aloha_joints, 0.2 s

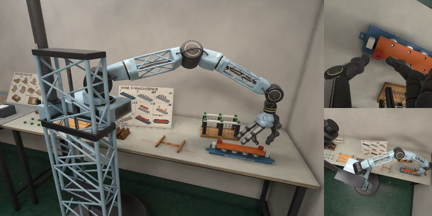R joints 49 72 -42 57 44 65 155, 402 -817 101, 0 -1 -100, -45 89 0, 38, tips 0 -32 176, 30 125 157, 0 29 178, -30 124 157. Torso joints 576. Base. Camera -694 -687 653, 85 38 -36, 41 -91 2
[0.862, 1.249, -0.733, 0.994, 0.773, 1.133, 2.713, 0.25, 0.000, -0.032, 0.176, 0.030, 0.125, 0.157, 0.000, 0.029, 0.178, -0.030, 0.124, 0.157, 0.576, 0.000, 0.000, 0.000]

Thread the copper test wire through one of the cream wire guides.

[0.858, 1.232, -0.737, 1.002, 0.767, 1.143, 2.713, 0.21, 0.000, -0.027, 0.176, 0.030, 0.125, 0.157, 0.000, 0.025, 0.178, -0.030, 0.124, 0.157, 0.576, 0.000, 0.000, 0.000]
